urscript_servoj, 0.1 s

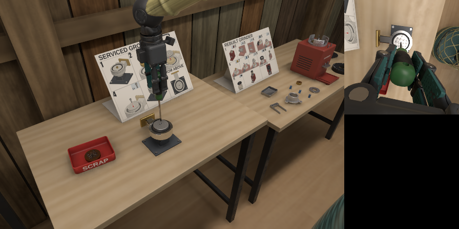R joints 137 -6 35 82 -24 -62 126, 773 125 270, 0 -5 -100, -99 -13 1, 31. Torso joints 656. Camera 78 317 704, 74 -26 -62, -34 -94 -2
servoj([2.3925, -0.1080, 0.6150, 1.4328, -0.4260, -1.0859, 2.1970])
rq_move(185)
set_torso([0.656])

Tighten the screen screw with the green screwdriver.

servoj([2.3472, -0.0355, 0.7191, 1.4452, -0.5764, -1.1194, 1.8076])
rq_move(206)
